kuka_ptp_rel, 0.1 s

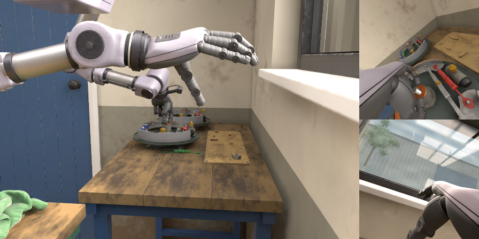R joints -37 8 140 6 -20 19, 381 -256 310, 70 26 -67, 71 -17 68, 96, tips 15 -12 123, 26 105 124, 5 106 125, -16 106 122, -40 102 103. L joints -40 17 117 -23 -83 104, 177 443 81, 0 0 -100, -1 -100 0, 17, tips 15 -24 108, 23 -67 109, 5 -45 63, -12 -43 56, -28 -40 51. Torso joints 618. Base. Camera 367 -834 346, -11 98 -19, 99 11 0

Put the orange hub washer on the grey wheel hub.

L: GRIP(13.7)
L: SET_thumb({thumb_x 0.0, thumb_y 2.4, thumb_z 0.7})
L: SET_index({index_x 0.0, index_y -2.3, index_z 1.1})
